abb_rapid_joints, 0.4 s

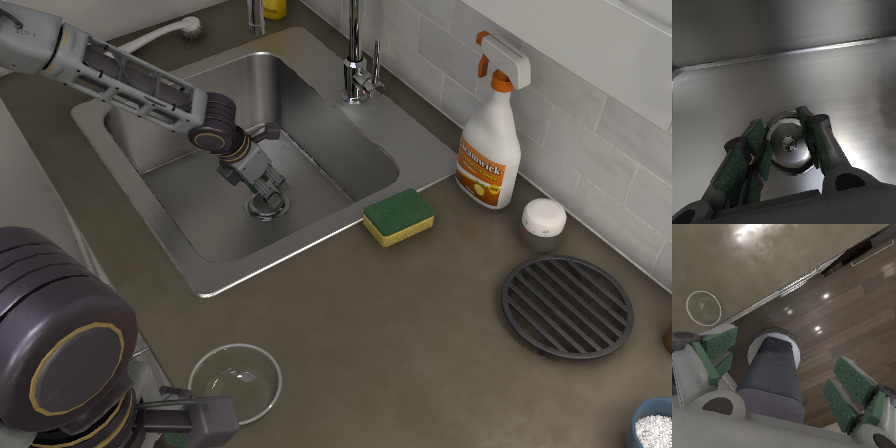R joints 136 12 -105 76 -46 97 -119, 506 41 1228, 0 0 -100, 0 -100 0, 112. L joints 16 110 -61 89 92 -30 51, 368 833 779, 26 34 -91, 82 -57 2, 44. Torso joints 268. Camera 685 -127 1737, -13 67 -73, 98 19 0
T_ROB_R: MoveAbsJ [135.8,11.5,-105.3,75.9,-45.8,97.1,-119.0], vmax, fine, tool0;
T_ROB_R: g_MoveTo 111.9;
T_ROB_L: MoveAbsJ [16.4,109.9,-60.5,89.0,91.7,-29.9,50.6], vmax, fine, tool0;
T_ROB_L: g_MoveTo 43.9;
Set_torso [267.9];

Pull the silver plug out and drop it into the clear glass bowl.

T_ROB_L: MoveAbsJ [16.4,109.8,-60.5,88.9,91.8,-30.1,50.3], vmax, fine, tool0;
T_ROB_L: g_MoveTo 0.0;
